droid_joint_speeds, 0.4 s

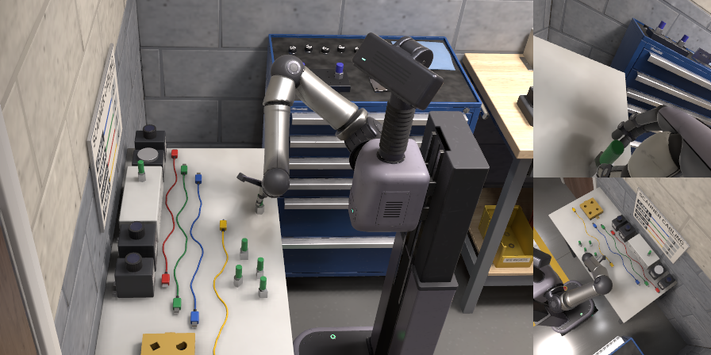R joints 130 22 45 131 105 90 31, 349 -143 55, 32 -15 -94, -43 -90 0, 29, tips 12 19 104, 20 60 105, 5 60 105, -8 34 55. Torso joints 726. Base. Camera 486 1263 1311, -8 -76 -64, -100 6 5

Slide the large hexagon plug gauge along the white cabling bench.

[0.00, 0.00, 0.00, 0.00, 0.00, 0.00, 0.00, 0.83, 0.000, 0.013, 0.000, 0.000, -0.016, 0.000, 0.000, -0.017, 0.000, 0.000, 0.000, 0.000, 0.000, 0.000, 0.000, 0.000]
